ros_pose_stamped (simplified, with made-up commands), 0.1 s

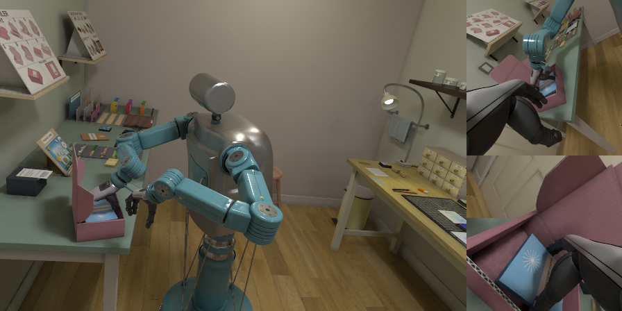R 529 7 847, 4 -25 -97, 100 4 3, 96, tips 1 -12 121, 22 106 123, 4 107 124. L 427 228 945, 6 -13 -99, -43 89 -14, 61, tips 15 -9 124, 21 -84 126, 4 -84 125. Base. Camera 686 1231 1570, -46 -82 -34, -89 43 16
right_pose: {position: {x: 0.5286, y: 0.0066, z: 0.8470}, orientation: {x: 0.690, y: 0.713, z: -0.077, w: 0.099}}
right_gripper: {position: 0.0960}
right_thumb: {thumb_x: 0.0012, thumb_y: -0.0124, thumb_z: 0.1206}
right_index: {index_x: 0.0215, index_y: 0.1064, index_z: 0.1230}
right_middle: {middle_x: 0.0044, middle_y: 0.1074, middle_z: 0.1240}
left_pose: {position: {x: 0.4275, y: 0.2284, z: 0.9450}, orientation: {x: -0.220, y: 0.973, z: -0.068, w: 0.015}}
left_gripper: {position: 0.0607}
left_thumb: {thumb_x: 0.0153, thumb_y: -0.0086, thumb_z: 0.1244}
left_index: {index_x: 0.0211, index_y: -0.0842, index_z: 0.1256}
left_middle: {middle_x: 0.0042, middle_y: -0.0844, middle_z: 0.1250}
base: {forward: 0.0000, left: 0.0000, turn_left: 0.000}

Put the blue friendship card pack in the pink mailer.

right_pose: {position: {x: 0.5277, y: 0.0071, z: 0.8228}, orientation: {x: 0.689, y: 0.714, z: -0.076, w: 0.099}}
right_gripper: {position: 0.0894}
right_thumb: {thumb_x: 0.0014, thumb_y: 0.0048, thumb_z: 0.1237}
right_index: {index_x: 0.0209, index_y: 0.0962, index_z: 0.1257}
right_middle: {middle_x: 0.0042, middle_y: 0.0967, middle_z: 0.1252}
left_pose: {position: {x: 0.4274, y: 0.2284, z: 0.9450}, orientation: {x: -0.219, y: 0.973, z: -0.068, w: 0.015}}
left_gripper: {position: 0.0610}
left_thumb: {thumb_x: 0.0155, thumb_y: -0.0088, thumb_z: 0.1244}
left_index: {index_x: 0.0211, index_y: -0.0844, index_z: 0.1256}
left_middle: {middle_x: 0.0042, middle_y: -0.0846, middle_z: 0.1250}
base: {forward: -0.0001, left: -0.0001, turn_left: 0.000}
